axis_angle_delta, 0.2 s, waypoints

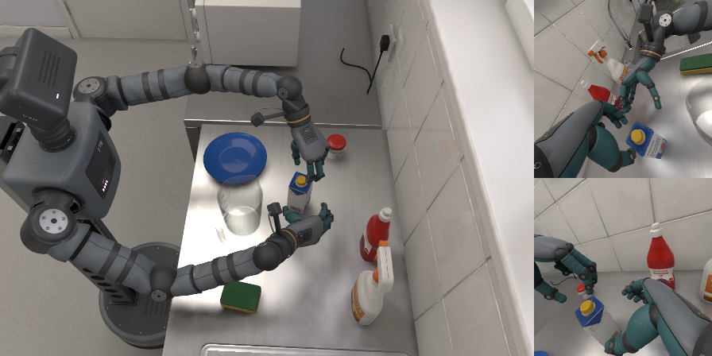R 615 -23 116, -7 81 -58, 100 9 0, 84, tips 15 -3 124, 21 97 126, 4 96 125, -12 97 122, -28 97 106. L 609 62 173, 0 0 -100, -58 81 0, 44, tips 15 -17 124, 24 -76 126, 6 -77 125, -10 -40 66, -22 -39 59. Camera 545 -541 1059, -3 54 -84, 100 5 -1

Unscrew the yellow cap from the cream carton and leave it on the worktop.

right position: 0.1 0.1 0.0; rotation: 0.49 0.78 -0.39 0.5; gripper: 8.4; thumb: 0.0 0.0 0.0; index: 0.0 -0.1 0.0; middle: 0.0 0.0 0.0; ring: 0.0 0.0 0.0; little: 0.0 -0.1 0.0
left position: -0.5 -0.5 -2.0; rotation: 0.01 0.05 -1.00 4.0; gripper: 4.1; thumb: 0.0 -0.1 0.0; index: 0.0 0.2 0.0; middle: 0.0 0.1 0.0; ring: 0.1 0.0 -0.1; little: 0.1 0.0 0.0
